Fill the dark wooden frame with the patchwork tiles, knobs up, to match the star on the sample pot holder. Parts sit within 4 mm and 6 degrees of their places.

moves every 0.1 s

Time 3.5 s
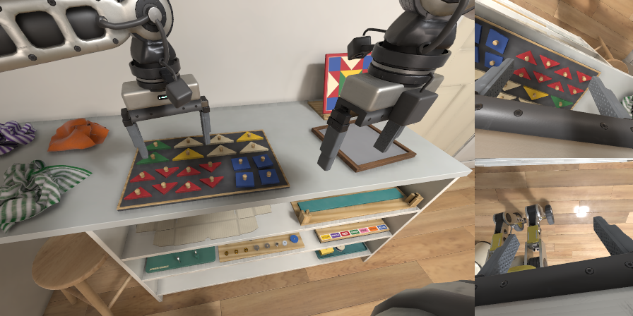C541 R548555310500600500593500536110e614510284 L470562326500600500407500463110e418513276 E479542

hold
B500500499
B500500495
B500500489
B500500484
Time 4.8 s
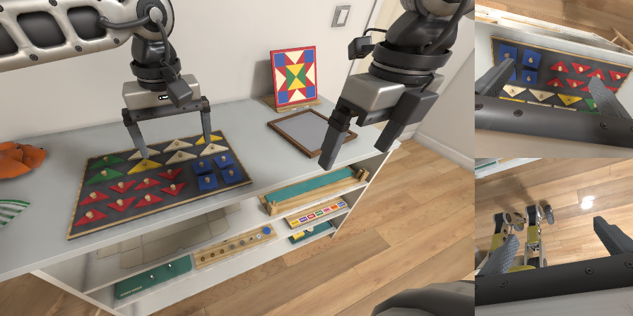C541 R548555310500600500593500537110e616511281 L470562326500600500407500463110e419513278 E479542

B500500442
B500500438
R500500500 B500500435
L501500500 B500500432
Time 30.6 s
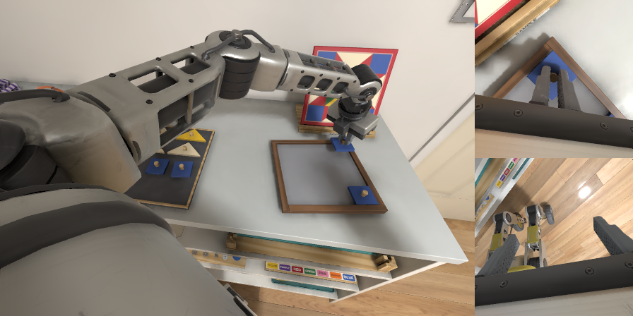C547 R595553229500600500578500437110e605508158 L582602360531593521556500417012e497535330 E539547

L501513500
L501510500
L501507501
L502504502
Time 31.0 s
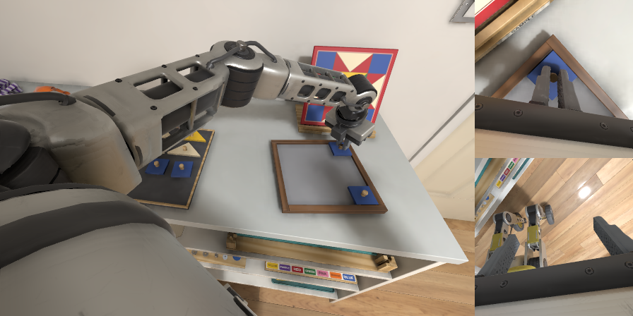C547 R595553229500600500578500437110e605508158 L582607360531593521556500417012e498537329 E539547

L501503502
L501503501
hold
hold
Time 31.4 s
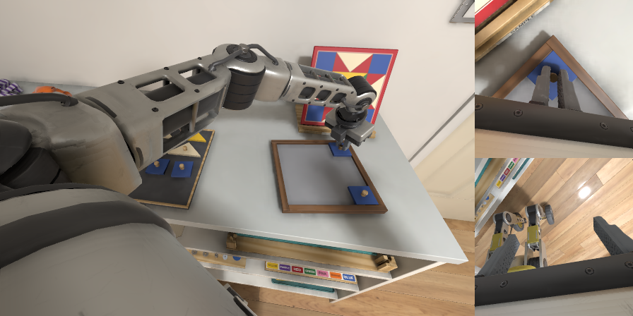C547 R595553229500600500578500437110e605508158 L583607361531593521556500417012e499538329 E539547

L500502501500500500517
hold
hold
hold
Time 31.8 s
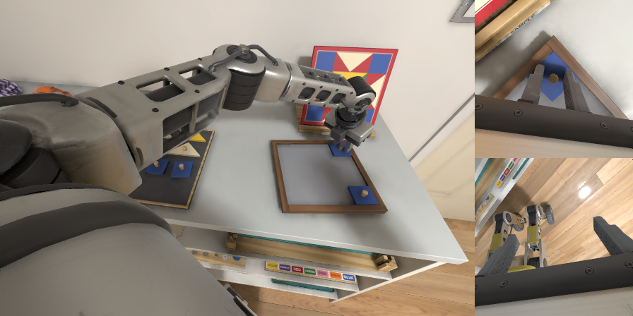C547 R595553229500600500578500437110e605508158 L582608361531593521556500417029e499538329 E539547

L500497500
L497488500
L490479499500499500500
L469479497499496502500
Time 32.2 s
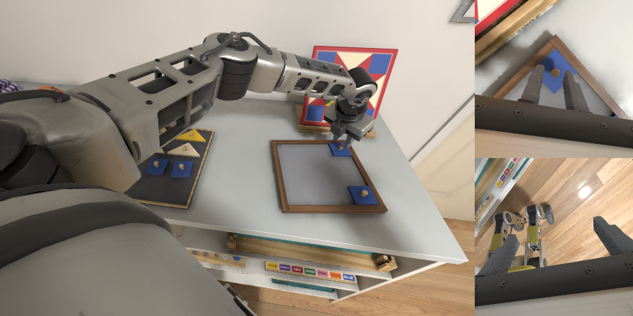C547 R595553229500600500578500437110e605508158 L580603360531593521556500417029e496535331 E539547

L448485494497494504500
L438492493496494504500
L436497493496494504500
L435500492496493504500
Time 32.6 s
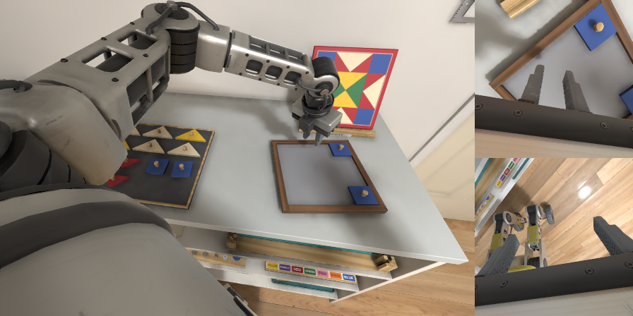C547 R595553229500600500578500437110e605508158 L552598357523595519565500424029e473527340 E539547

L435501492496493504500e447490505
L435501492496493505500
L435501492496493505500
L435501492496493504500
